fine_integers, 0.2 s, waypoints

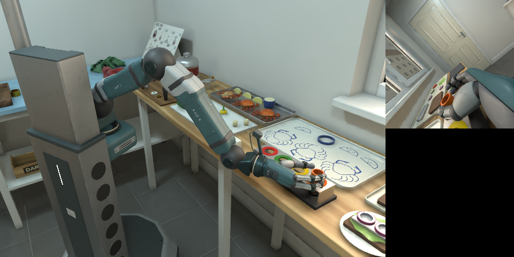R 132 -765 86, 64 -76 -8, -77 -64 -4, 42, tips 15 18 125, 24 75 126, 7 75 125. Base. Camera -632 -863 605, 74 48 -46, 53 -85 -4
13156,-76519,8586,17739,-8687,16653,4235,1526,1761,12451,2408,7514,12559,658,7476,12498,0,0,0

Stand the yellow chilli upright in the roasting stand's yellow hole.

13714,-75348,11451,18560,-8508,15858,4620,1533,1543,12447,2405,7797,12548,655,7696,12493,0,0,-2
